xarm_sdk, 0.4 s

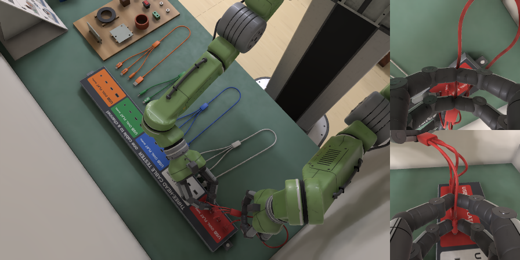R 609 -26 69, 28 85 -45, 95 -30 2, 0, tips 19 -5 145, 18 5 145, -18 9 147, -18 -10 147. L 582 79 122, 9 -15 -98, 86 52 0, 0, tips 18 7 132, 18 -4 132, -18 -6 132, -18 6 132. Base. Camera 782 -5 980, -32 -17 -93, -61 79 6
right.set_servo_cartesian([609.3, -25.6, 69.1, 178.0, -63.1, 74.3])
right.set_gripper_position(0)
right.move_thumb(18.6, -5.0, 144.8)
right.move_index(18.4, 5.1, 145.2)
right.move_middle(-18.4, 8.9, 147.0)
right.move_ring(-18.4, -9.7, 146.7)
left.set_servo_cartesian([582.1, 78.8, 121.7, 179.8, 10.1, 121.2])
left.set_gripper_position(0)
left.move_thumb(18.3, 6.7, 132.1)
left.move_index(18.4, -4.0, 132.2)
left.move_middle(-18.4, -5.8, 132.2)
left.move_ring(-18.4, 6.1, 132.3)
base.move(0.0, 0.0, 0.0)

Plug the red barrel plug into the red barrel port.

right.set_servo_cartesian([608.5, -25.4, 65.4, 178.0, -63.1, 74.3])
right.move_thumb(18.6, -7.0, 144.3)
right.move_index(18.4, 6.1, 144.7)
right.move_middle(-18.4, 2.4, 144.2)
right.move_ring(-18.4, -3.2, 144.2)
left.set_servo_cartesian([582.2, 78.7, 121.4, 179.8, 10.0, 121.2])
left.move_thumb(18.6, -21.2, 104.3)
left.move_index(18.4, 33.4, 88.7)
left.move_middle(-18.4, 33.5, 88.5)
left.move_ring(-18.4, -31.6, 89.3)
base.move(0.1, 0.0, 0.0)
